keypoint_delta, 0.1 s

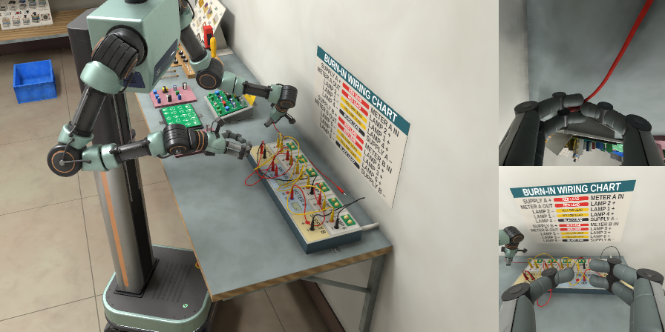R -7 873 1317, 87 32 38, 41 0 -91, 19, tips 0 -19 130, 12 17 131, -12 17 131. L 98 1149 1909, -23 81 54, -66 28 -70, 0, tips 0 7 129, 12 -6 130, -12 -1 129. Base. Camera 1197, 0 59 81, 100 0 0

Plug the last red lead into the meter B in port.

R500500500t500500500i500500500m500501500 L498481496500495508508492512t500494496i500507497m500502499 B500500500
